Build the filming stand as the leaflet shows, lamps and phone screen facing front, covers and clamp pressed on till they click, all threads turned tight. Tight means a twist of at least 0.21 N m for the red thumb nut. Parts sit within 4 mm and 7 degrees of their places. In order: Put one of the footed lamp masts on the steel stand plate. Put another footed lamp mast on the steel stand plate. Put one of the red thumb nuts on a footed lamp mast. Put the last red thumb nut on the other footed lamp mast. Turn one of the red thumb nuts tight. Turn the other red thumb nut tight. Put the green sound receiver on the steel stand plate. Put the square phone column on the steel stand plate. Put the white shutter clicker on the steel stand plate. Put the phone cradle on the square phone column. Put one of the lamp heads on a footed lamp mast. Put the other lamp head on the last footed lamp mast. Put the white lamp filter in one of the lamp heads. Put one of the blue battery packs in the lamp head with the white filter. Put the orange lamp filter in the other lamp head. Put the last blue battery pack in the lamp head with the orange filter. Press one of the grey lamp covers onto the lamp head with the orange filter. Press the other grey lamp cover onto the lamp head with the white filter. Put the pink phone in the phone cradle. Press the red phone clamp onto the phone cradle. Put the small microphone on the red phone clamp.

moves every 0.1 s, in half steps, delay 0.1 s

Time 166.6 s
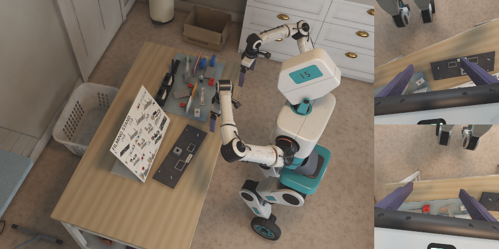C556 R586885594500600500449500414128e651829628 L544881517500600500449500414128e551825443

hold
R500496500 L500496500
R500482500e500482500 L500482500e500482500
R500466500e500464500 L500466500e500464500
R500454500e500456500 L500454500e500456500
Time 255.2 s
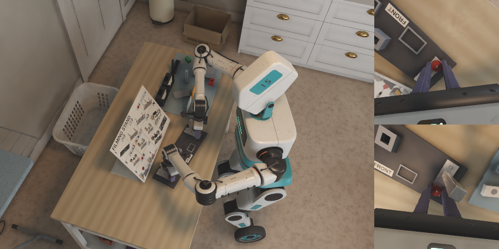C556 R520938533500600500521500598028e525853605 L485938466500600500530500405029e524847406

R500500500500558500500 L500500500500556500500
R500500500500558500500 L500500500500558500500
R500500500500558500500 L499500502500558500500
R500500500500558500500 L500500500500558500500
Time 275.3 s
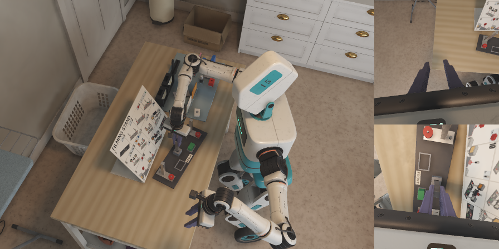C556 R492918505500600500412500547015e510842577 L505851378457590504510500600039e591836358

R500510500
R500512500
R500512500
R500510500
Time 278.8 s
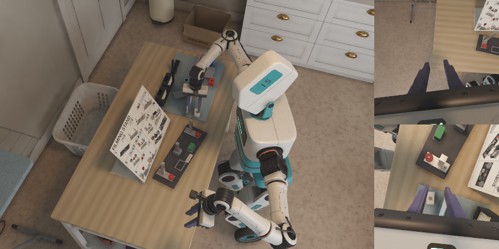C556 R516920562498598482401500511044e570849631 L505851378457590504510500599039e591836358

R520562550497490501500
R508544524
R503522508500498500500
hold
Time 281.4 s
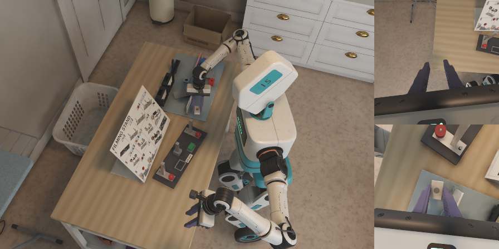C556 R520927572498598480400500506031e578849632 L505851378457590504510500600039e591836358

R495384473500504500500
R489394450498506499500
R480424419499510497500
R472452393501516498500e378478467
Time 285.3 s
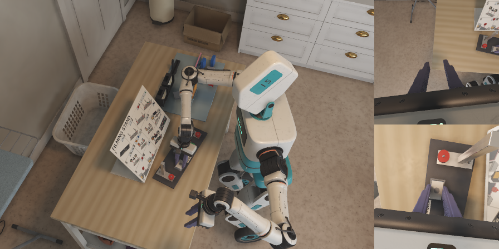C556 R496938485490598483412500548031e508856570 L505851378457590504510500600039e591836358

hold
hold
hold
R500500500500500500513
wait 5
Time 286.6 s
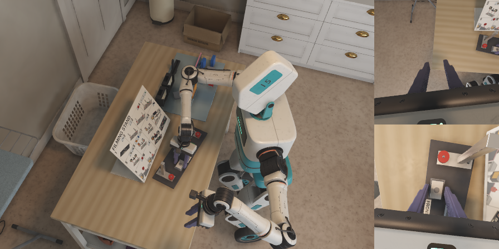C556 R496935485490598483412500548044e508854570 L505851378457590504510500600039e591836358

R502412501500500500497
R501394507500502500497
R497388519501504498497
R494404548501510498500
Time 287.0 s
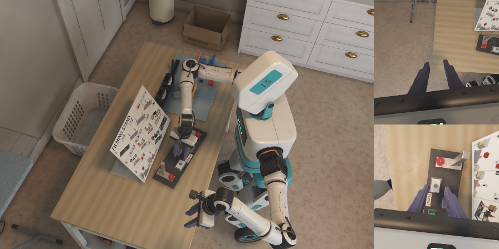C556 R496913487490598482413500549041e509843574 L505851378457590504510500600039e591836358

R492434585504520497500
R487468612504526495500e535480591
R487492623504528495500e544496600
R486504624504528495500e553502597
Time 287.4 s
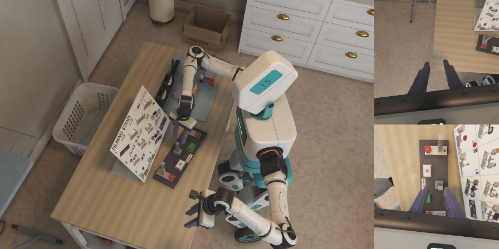C556 R494903509489598486423501564041e517838592 L505851378457590504510500599039e591836358

R486508624504530495500
R487506625504530495500
R487504625504528497500
R486506624504528497500
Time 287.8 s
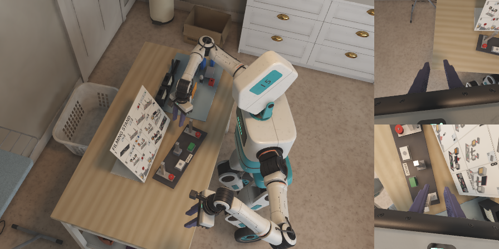C556 R492904537489599490439501579041e532841611 L505851378457590504510500599039e591836358

R487506625504530495500
R487504623504530495500
R487504623504528495500
R487506623504528495500e561504534
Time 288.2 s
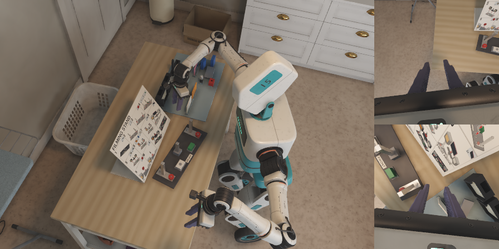C556 R489905564490599494458501591041e547844623 L505851378457590504510500599039e591836358

R487506625503530495500
R487504623502530496500
R488504624502528496500
R488504624504528497500
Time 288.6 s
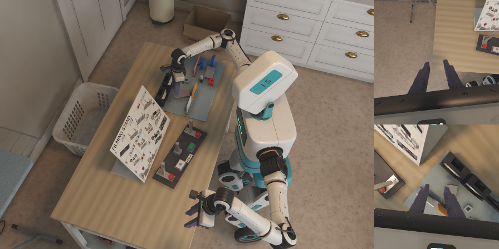C556 R487906592493600496479502598041e559846628 L505851378457590504510500600039e591836358

R487504623504528497500
R487504623503530495500
R487506623503530495500
R487506623502528496500
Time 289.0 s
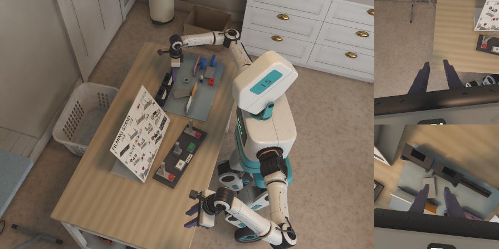C556 R485908619496600498501502600041e562847629 L505851378457590504510500600039e591836358

R487504623502528496500
R486504620504528497500
R486504615504528497500e461488483
R489510590504522497500
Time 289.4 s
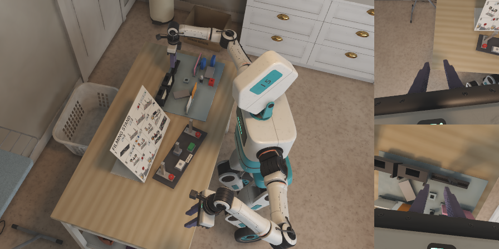C556 R484909646499600498523502597041e556846627 L505851378457590504510500600039e591836358

R491522556503512499500
R494524526503506499500
R496512509
hold
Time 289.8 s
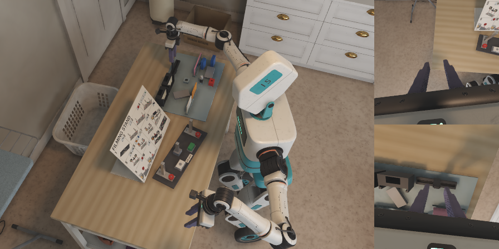C556 R483912654500600499529501596041e552846625 L505851378457590504510500600039e591836358

hold
R500502500
R500516500
R498530499502500501500
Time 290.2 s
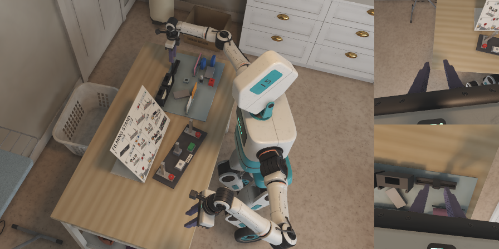C556 R483914654500600500529500596041e552846625 L505851378457590504510500600039e591836358

R498538499
R500540500
R500538500
R499530497499498502460
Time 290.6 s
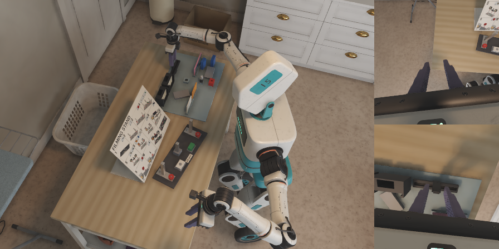C556 R483922653500600500529500596041e552849625 L505851378457590504510500600039e591836358

R500518500
R500504500500500500500
R500500500
hold
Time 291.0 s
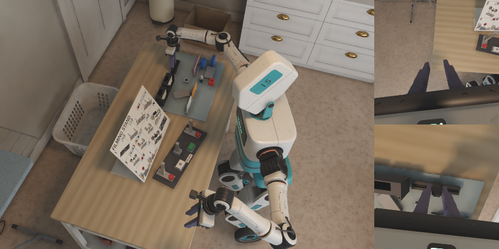C556 R483925653500600500529500596024e552849625 L505851378457590504510500600039e591836358

hold
R500496500
R500478500
R500454500
R500428500
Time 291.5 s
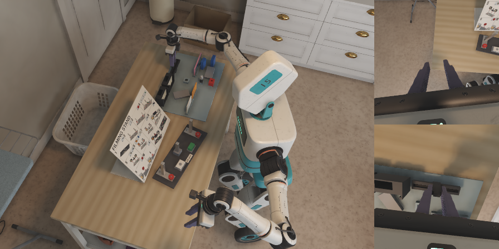C556 R482920653499600500529500596023e553848626 L505851378457590504510500600039e591836358

R501410498
R501390494
R501382480
R504402442501502498500
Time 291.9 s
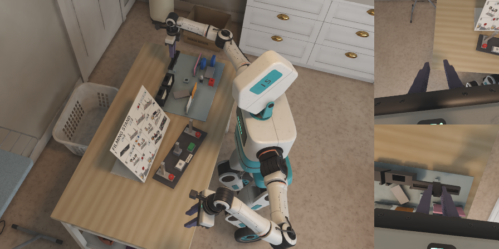C556 R483897652499600500529500596023e552843625 L505851378457590504510501600039e591836358

R507434405501504498500
R510468385500506500500
R512494372498506499500
R510508367496504498500e508498502
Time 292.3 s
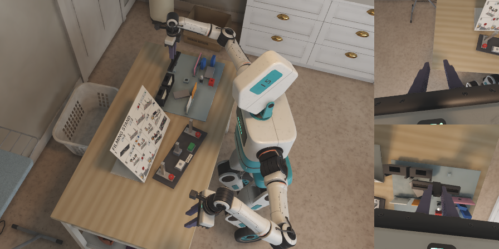C556 R484888628499600502532499595023e556843627 L505851378457590504510500600039e591836358

R511510365496504498500
R511508365496506498500
R511510365496506498500
R511510365496504498500
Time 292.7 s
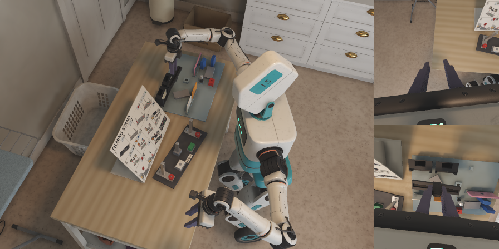C556 R485889599499600501536499593023e553842625 L505851378457590504510500600039e591836358

R511508365498504499500
R511508365498506499500e447480467
R511510365496506498500
R512508368496504498500
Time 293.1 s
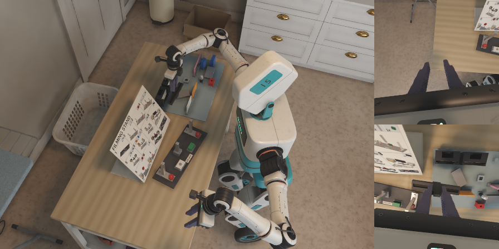C556 R487891570499600501540499592023e542838619 L505851378457590504510500600039e591836358

R512508368498504499500
R510508367498506499500
R510508367498506499500e433482427
R509506368e438478418
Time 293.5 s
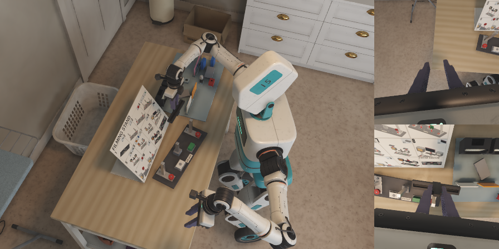C556 R488892541500600501543499590023e526834605 L505851378457590504510501600039e591836358

R511506369497504501500
R510506371497506501500
R509508382
R507520414500504500500
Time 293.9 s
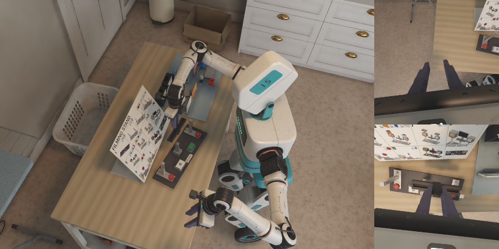C556 R490894513500600500546500589023e514832584 L505851378457590504510501600039e591836358

R503528453
R501520480
R500506496497500501500
hold
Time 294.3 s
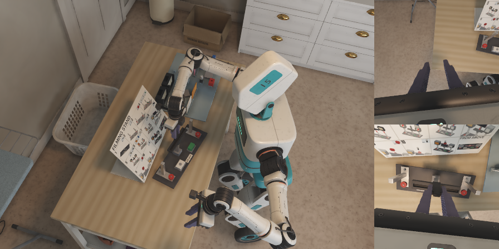C556 R490898506500600500547500588023e512833578 L505851378457590504510501600039e591836358

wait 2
R500500500
R501502498500498500500
R501506498
R500510500
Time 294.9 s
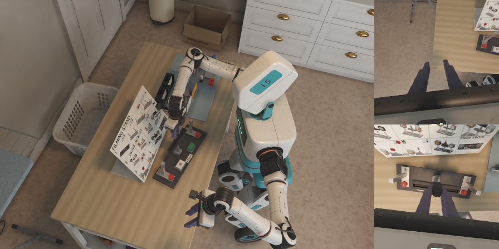C556 R490898506500600500547500588023e512833579 L505851378457590504510500600039e591836358

R500512500
R500512500
R500510500
R500510500
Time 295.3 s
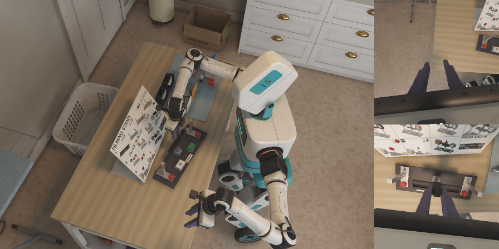C556 R490901506500600500546500589023e511835579 L505851378457590504510500600039e591836358

R500510500
R500510500
R500512500
R500510500
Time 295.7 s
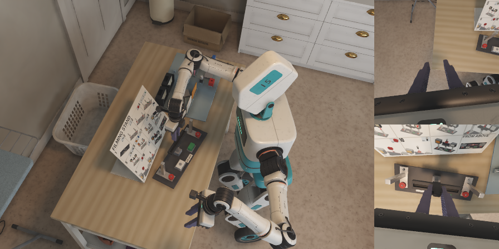C556 R490903506500600500546500589023e511836579 L505851378457590504510500600039e591836358

R500506500
hold
hold
R500500500
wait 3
R500500500500500500513
hold
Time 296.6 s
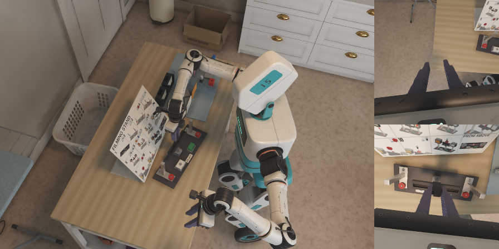C556 R490904506500600500547500589023e511836579 L505851378457590504510500600039e591836358

hold
hold
R500498500
R500484500
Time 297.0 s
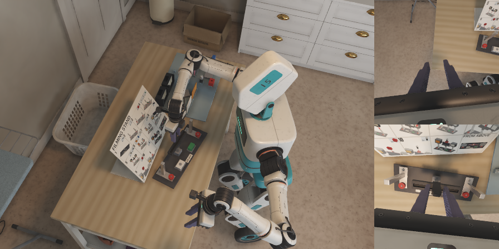C556 R490904506500600500546500589036e511836579 L505851378457590504510500600039e591836358

R500464500
R500448500
R499438502
R495430520
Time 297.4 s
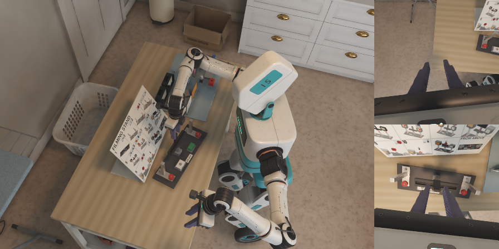C556 R490893506499600500547500588036e512831578 L505851378457590504510500600039e591836358

R488430543500498500500
R480468577500494500500
R471516604500492500500
R467540617500492500500
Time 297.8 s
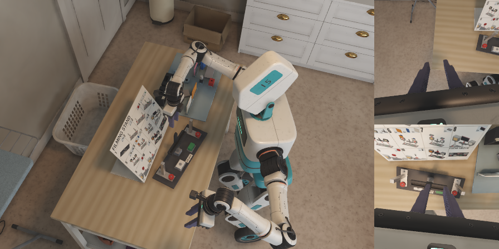C556 R486886522499600500543501590036e517831590 L505851378457590504510500599039e591836358

R468544620500494500500
R469542618503494499500
R467542617503492499500e545522562
R467542617502492501500
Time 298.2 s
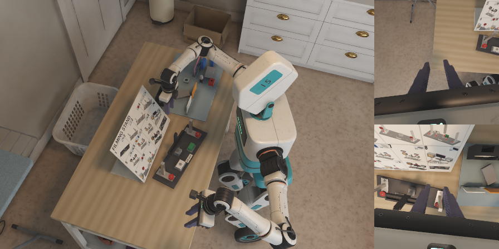C556 R480896549500600500538500592036e527837607 L505851378457590504510500599039e591836358

R467542617500492500500
R467542617500492500500
R467542617502494501500
R468540616502494501500
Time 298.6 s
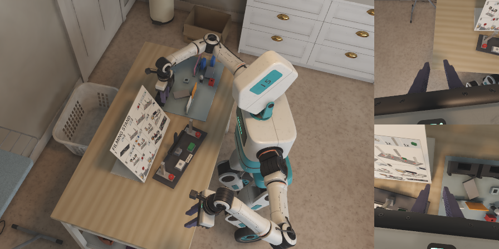C556 R473905575500600499533501594036e536843616 L505851378457590504510500600039e591836358

R471540608502492501500
R477540578
R487540545502498501540
R493526519502498501540
